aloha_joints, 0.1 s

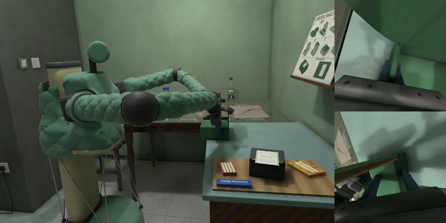R joints 99 39 -101 109 98 -46 72, 767 10 82, 18 57 -80, -3 -81 -58, 59. L joints 105 51 -113 117 65 -64 71, 786 223 22, 48 -1 -88, -3 -100 0, 9. Torso joints 461. Base. Camera 754 -1243 463, -21 95 -23, 98 20 -6
[1.831, 0.893, -1.971, 2.039, 1.132, -1.120, 1.247, 0.08, 1.732, 0.686, -1.762, 1.902, 1.711, -0.807, 1.260, 0.54, 0.461, 0.000, 0.000, 0.000]

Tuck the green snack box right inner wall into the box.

[1.825, 0.897, -1.975, 2.045, 1.098, -1.110, 1.263, 0.00, 1.795, 0.640, -1.824, 1.916, 1.570, -0.870, 1.396, 0.53, 0.460, 0.000, 0.000, 0.000]
